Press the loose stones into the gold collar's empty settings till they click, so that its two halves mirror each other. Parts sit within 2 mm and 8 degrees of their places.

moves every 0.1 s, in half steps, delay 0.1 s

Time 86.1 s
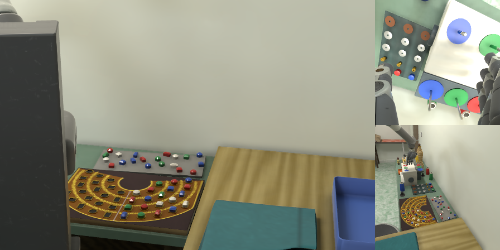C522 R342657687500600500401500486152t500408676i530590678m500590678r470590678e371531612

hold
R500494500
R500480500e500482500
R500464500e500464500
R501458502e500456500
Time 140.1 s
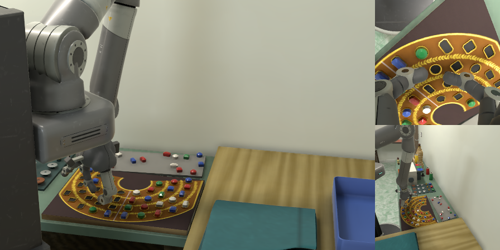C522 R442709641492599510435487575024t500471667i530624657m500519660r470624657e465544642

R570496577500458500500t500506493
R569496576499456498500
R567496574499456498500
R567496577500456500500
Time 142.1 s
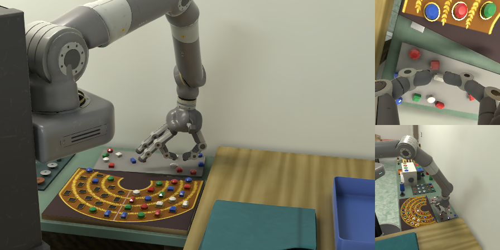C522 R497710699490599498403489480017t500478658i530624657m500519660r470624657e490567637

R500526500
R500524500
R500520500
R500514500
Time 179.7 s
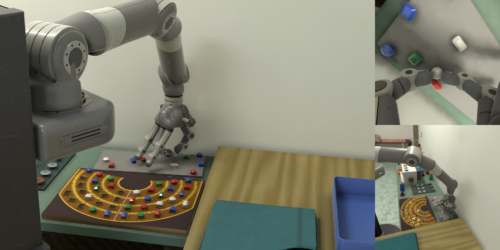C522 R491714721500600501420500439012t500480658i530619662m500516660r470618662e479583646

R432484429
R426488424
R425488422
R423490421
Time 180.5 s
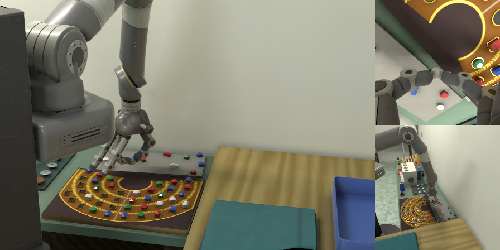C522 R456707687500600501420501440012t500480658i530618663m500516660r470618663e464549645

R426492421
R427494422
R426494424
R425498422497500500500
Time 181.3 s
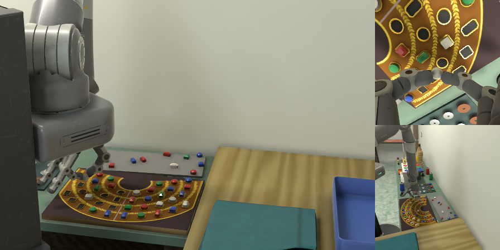C522 R427706658500600500420500440012t500480658i530618663m500516660r470618663e429539646

hold
hold
hold
R500518500
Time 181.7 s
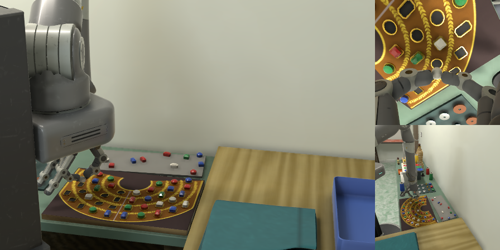C522 R427706658500600500420500440012t500480658i530618663m500516660r470618663e429539646

R500534500
R501536502
R500528500
R500520500
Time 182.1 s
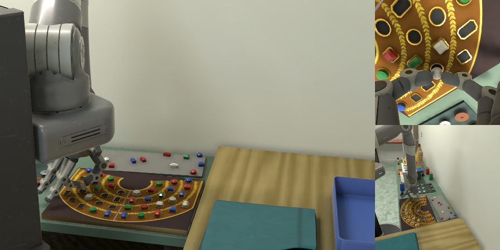C522 R427714658500600499420500440012t500480658i530618663m500516660r470618663e427546649

R500514500
R500508500
hold
hold
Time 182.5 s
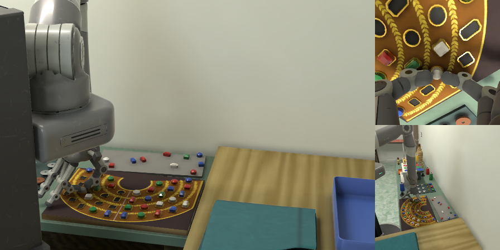C522 R427715658500600500420500439012t500480658i530618663m500516660r470618663e426548650

R500500500i500502498m500499500r500502498
R500496500t500501500i500501499r500501499
R500488500t500499500i500501500m500501500r500501500
R497484497t500497500m500502500
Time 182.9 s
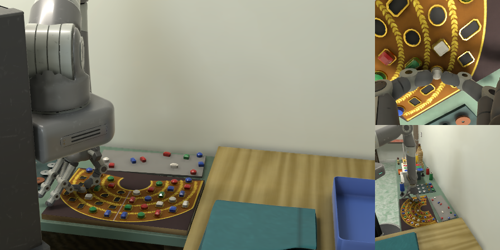C522 R427715658500600500420500440012t500480658i530617664m500516660r470617664e426547650

R490486490493500508500
R482492484485500517500t500499500i500504497m500503500r500504497
R484496487487500518500i500505496r500505496e608510500
R489500493i500505496r500505496e554510500
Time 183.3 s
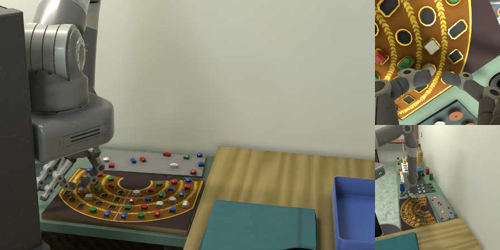C522 R424712655493600493421490440017t500478658i530620661m500518660r470620661e438546649

R490508498r500503497e515512503
R497520500i500503497e499518508
R503526500
R500532497r500504497
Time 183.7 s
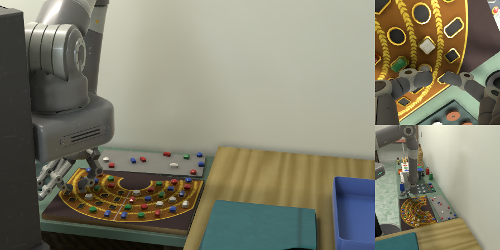C522 R423714655490599493421488440014t500482654i530622659m500519660r470621660e443549650

R498532494t500496505i500503497
R497530493t500494508r500503497
Rt500492510
Rt500491512
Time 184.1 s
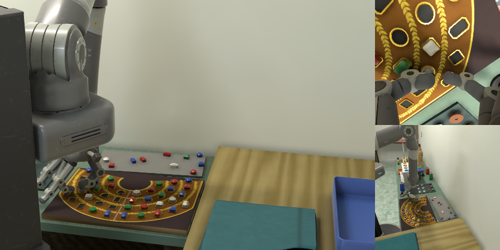C522 R424715656491599494421490440012t500484650i530622660m500519660r470625657e441549651

Rt500489513
R494516492t500484513m500504500
R494498492t500482514
R504484499t500480514m500503500
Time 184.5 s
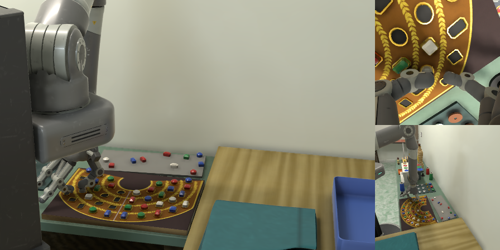C522 R423715655491599494421489440016t500482653i530622660m500521660r470625657e441549650

R527474517t500482511
R549472535498506504500t500486507i500504496
R567480551500516503500t500499499
R578490558500524500500t500508494
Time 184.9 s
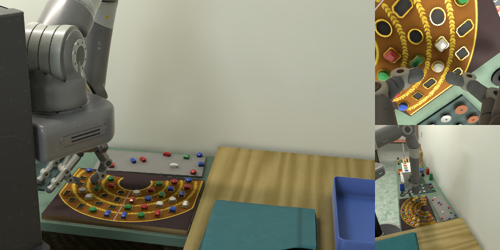C522 R430709660490599493419488443036t500463666i530622660m500523660r470625657e451545647

R577498561500530500500t500511493
R577498561500532500500i500505496
R579496560500532500500t500505497
R579496560502532499500i500503497e542516489
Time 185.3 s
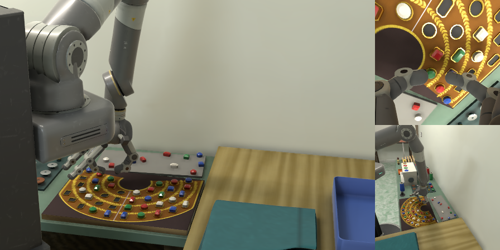C522 R447708673489599495408488462026t500473659i530624658m500523660r470625657e468547643

R577498561502532499500
R576498559500530497500
R579498560500530497500
R579498560502532499500
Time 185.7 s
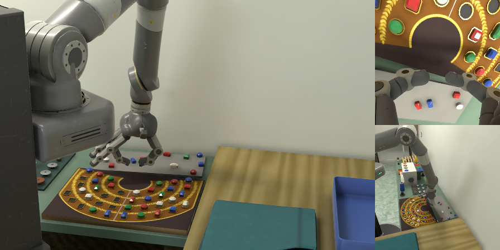C522 R467707688489599498401489488024t500475658i530625656m500523660r470625657e479553640

R576500559502532499500
R576502559502528499500
R576506559502524499500
R568508553502518499500
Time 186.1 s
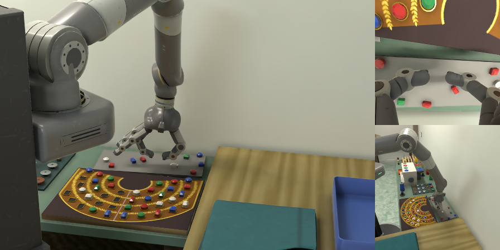C522 R482708699489599501401489508024t500475658i530625656m500523660r470625657e483559639

R554508541
R534506526
R514502512
hold
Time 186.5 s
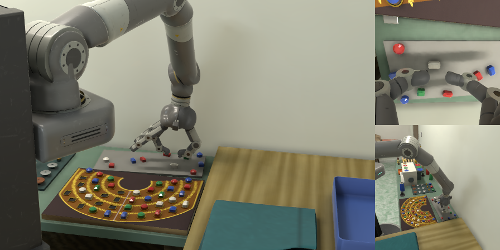C522 R493709707489599502402489514024t500475658i530625656m500523660r470625657e486568640

hold
hold
R500512500
R500522500
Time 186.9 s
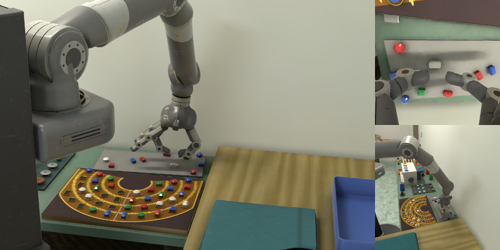C522 R493710707490599502402489514024t500475658i530625656m500523660r470625657e486569640

R500528500
R500528500
R500524500
R500520500
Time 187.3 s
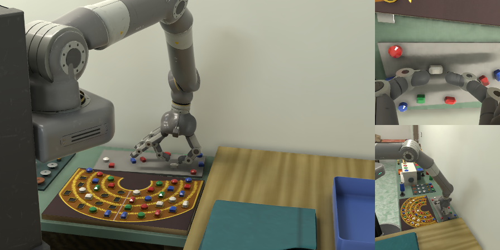C522 R493716707489599502402489514024t500475658i530625656m500523660r470625657e486574641

R499514498
R500508500
hold
hold
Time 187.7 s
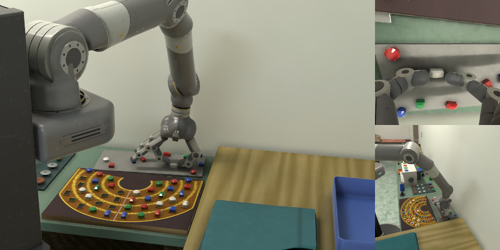C522 R493718707490599502401489514024t500475658i530625656m500523660r470625657e486576641

hold
Rt500504500m500495500
hold
Rt500504500m500495500
Rt500504500m500495500
Rt500499499i500499501m500498499r500499501
